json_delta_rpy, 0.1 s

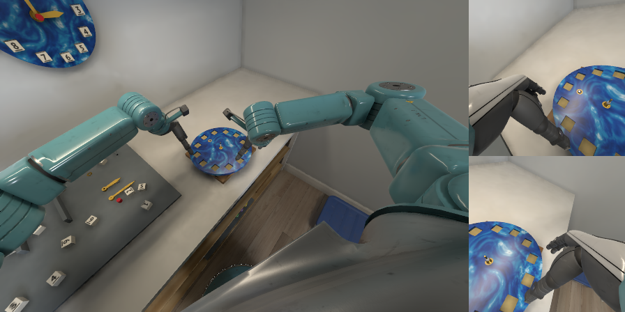R 456 -244 74, 22 28 -94, 30 -93 -20, 96, tips 15 -9 124, 21 102 125, 4 102 125. L 592 -62 71, -23 -31 -92, -97 5 22, 70, tips 15 12 123, 16 -103 125, 6 -44 79. Base. Head -27 51. Camera 164 -35 487, 56 -29 -78, -46 -89 0

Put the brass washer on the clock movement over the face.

{"left": {"grip": 0.75}}
